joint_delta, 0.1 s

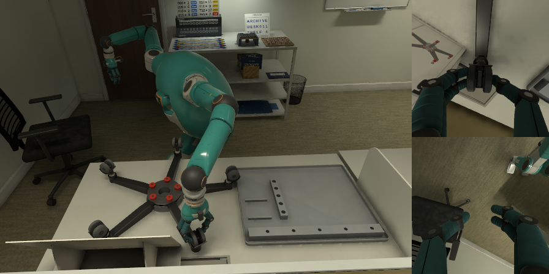R joints 114 139 -85 130 107 -86 -84, 282 -472 193, 1 0 -100, -18 98 0, 38, tips 0 -28 146, 12 27 147, -12 27 146. L joints 71 109 -76 61 -58 70 146, 377 728 96, 3 1 -100, -100 3 -3, 36, tips 0 26 144, 12 -28 147, -12 -28 147. Torso joints 380. Base. Camera 630 1251 872, -41 -71 -56, -85 52 -3

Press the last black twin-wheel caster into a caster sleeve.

R499500499500499501500501t500500500i500500500m500500500 L499499501499499500500493t500501500i500499500m500499500
